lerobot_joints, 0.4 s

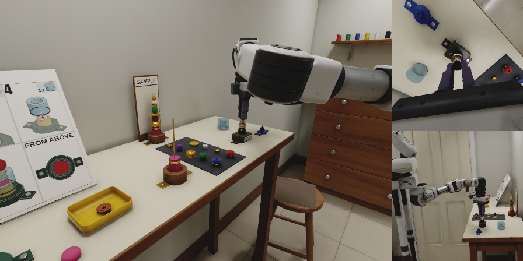R joints -42 96 79 112 81 98 71, 674 -117 95, 0 0 -100, -60 80 0, 17. Torso joints 601. Camera 479 622 291, 44 -84 -32, -89 -46 0
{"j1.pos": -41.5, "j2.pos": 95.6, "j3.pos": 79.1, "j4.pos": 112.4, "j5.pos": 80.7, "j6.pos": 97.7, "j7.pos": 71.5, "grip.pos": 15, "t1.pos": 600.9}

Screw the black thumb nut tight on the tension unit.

{"j1.pos": -41.5, "j2.pos": 94.7, "j3.pos": 78.6, "j4.pos": 112.5, "j5.pos": 81.0, "j6.pos": 98.6, "j7.pos": 88.3, "grip.pos": 0, "t1.pos": 600.9}
